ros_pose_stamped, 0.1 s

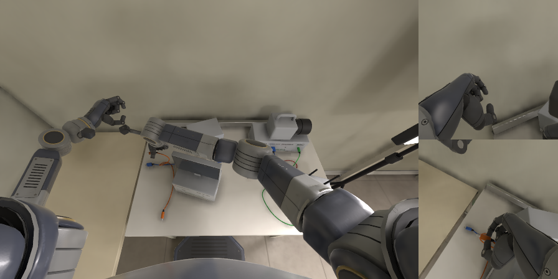R 446 241 151, -33 25 -91, 94 2 -34, 0, tips 18 35 106, 20 56 107, 6 45 63, -10 43 56, -22 41 51. L 552 334 302, 50 -50 -71, -82 -1 -57, 12, tips 17 -28 107, 18 -66 108, 6 -43 74, -10 -40 66, -21 -39 60. Base. Head 0 56. Camera 105 4 778, 56 0 -83, 0 -100 0
right_pose: {position: {x: 0.4459, y: 0.2412, z: 0.1509}, orientation: {x: -0.698, y: -0.684, z: 0.032, w: 0.211}}
right_gripper: {position: 0.0004}
right_thumb: {thumb_x: 0.0181, thumb_y: 0.0349, thumb_z: 0.1057}
right_index: {index_x: 0.0201, index_y: 0.0558, index_z: 0.1075}
right_middle: {middle_x: 0.0063, middle_y: 0.0448, middle_z: 0.0626}
right_ring: {ring_x: -0.0098, ring_y: 0.0428, ring_z: 0.0562}
right_little: {little_x: -0.0217, little_y: 0.0415, little_z: 0.0511}
left_pose: {position: {x: 0.5516, y: 0.3338, z: 0.3017}, orientation: {x: -0.598, y: 0.704, z: -0.380, w: 0.031}}
left_gripper: {position: 0.0122}
left_thumb: {thumb_x: 0.0171, thumb_y: -0.0276, thumb_z: 0.1067}
left_index: {index_x: 0.0176, index_y: -0.0664, index_z: 0.1080}
left_middle: {middle_x: 0.0063, middle_y: -0.0431, middle_z: 0.0737}
left_ring: {ring_x: -0.0099, ring_y: -0.0403, ring_z: 0.0660}
left_little: {little_x: -0.0214, little_y: -0.0388, little_z: 0.0596}
base: {forward: 0.0000, left: 0.0000, turn_left: 0.000}
head: {pan: 0.002, tilt: 0.978}

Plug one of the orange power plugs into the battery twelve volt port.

right_pose: {position: {x: 0.4633, y: 0.2252, z: 0.1484}, orientation: {x: -0.746, y: -0.627, z: 0.026, w: 0.222}}
right_gripper: {position: 0.0000}
right_thumb: {thumb_x: 0.0191, thumb_y: 0.0440, thumb_z: 0.1013}
right_index: {index_x: 0.0207, index_y: 0.0471, index_z: 0.1028}
right_middle: {middle_x: 0.0063, middle_y: 0.0448, middle_z: 0.0625}
right_ring: {ring_x: -0.0100, ring_y: 0.0427, ring_z: 0.0560}
right_little: {little_x: -0.0211, little_y: 0.0406, little_z: 0.0518}
left_pose: {position: {x: 0.5516, y: 0.3333, z: 0.3019}, orientation: {x: -0.599, y: 0.705, z: -0.380, w: 0.031}}
left_gripper: {position: 0.0123}
left_thumb: {thumb_x: 0.0167, thumb_y: -0.0278, thumb_z: 0.1063}
left_index: {index_x: 0.0176, index_y: -0.0663, index_z: 0.1080}
left_middle: {middle_x: 0.0063, middle_y: -0.0431, middle_z: 0.0738}
left_ring: {ring_x: -0.0099, ring_y: -0.0404, ring_z: 0.0662}
left_little: {little_x: -0.0206, little_y: -0.0392, little_z: 0.0598}
base: {forward: -0.0002, left: -0.0001, turn_left: 0.000}
